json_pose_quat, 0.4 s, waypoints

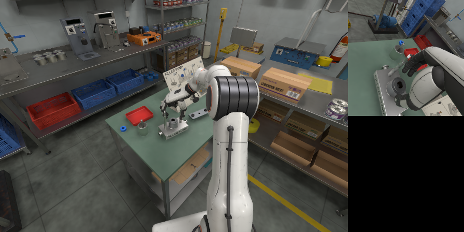R 687 -11 128, 0 2 -100, 42 91 2, 68, tips 21 22 177, 34 111 178, 9 111 178, -14 57 94, -30 56 84. Base. Head -13 42. Camera 23 138 744, 72 -16 -67, -22 -98 0
{"arm": {"position": [0.687, -0.011, 0.128], "rotation": [0.001, -0.217, -0.976, -0.012], "gripper": 0.068, "thumb": [0.021, 0.022, 0.177], "index": [0.034, 0.111, 0.178], "middle": [0.009, 0.111, 0.178], "ring": [-0.014, 0.057, 0.094], "little": [-0.030, 0.056, 0.084]}, "base": [0.000, 0.000, 0.000], "head": [-0.221, 0.737]}

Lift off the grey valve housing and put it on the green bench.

{"arm": {"position": [0.686, -0.008, 0.086], "rotation": [0.001, -0.216, -0.976, -0.012], "index": [0.033, 0.111, 0.178], "ring": [-0.014, 0.058, 0.093], "little": [-0.030, 0.055, 0.084]}, "head": [-0.223, 0.736]}
